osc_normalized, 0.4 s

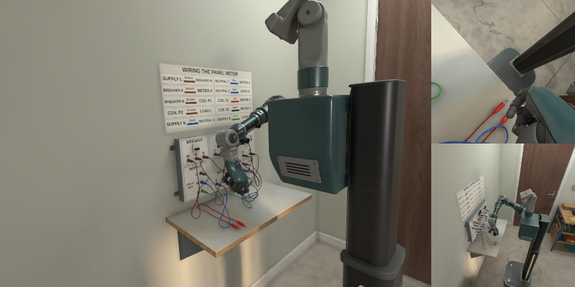R 407 -27 140, 49 7 -87, -85 -20 -49, 27, tips 16 18 106, 16 76 107, 7 44 74, -10 40 66, -22 39 60. Base. Camera -235 580 474, 76 -63 -15, -64 -76 -6

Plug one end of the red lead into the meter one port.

[-0.096, 0.244, -0.372, -0.067, 0.429, -0.271, 0.44, 0.000, 0.000, 0.000, 0.000, 0.000, 0.000, 0.000, 0.000, 0.000, 0.000, 0.000, 0.000, 0.000, 0.000, 0.000, 0.000, 0.000, 0.000]
